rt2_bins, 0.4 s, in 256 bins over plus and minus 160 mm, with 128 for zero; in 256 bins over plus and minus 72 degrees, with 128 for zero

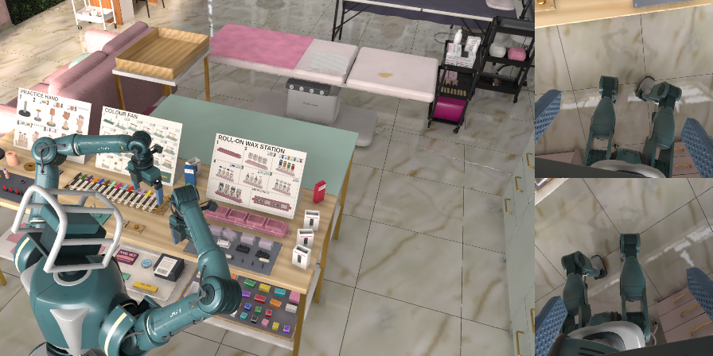R 310 -166 390, 0 0 -100, 0 -100 0, 110. L 396 128 388, 0 0 -100, 0 -100 0, 110. Base. Camera -325 -923 1466, 62 47 -63, 63 -78 4

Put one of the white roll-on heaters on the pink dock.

0 128 128 128 128 128 128 0 128 128 128 128 128 128 0 204 121 106
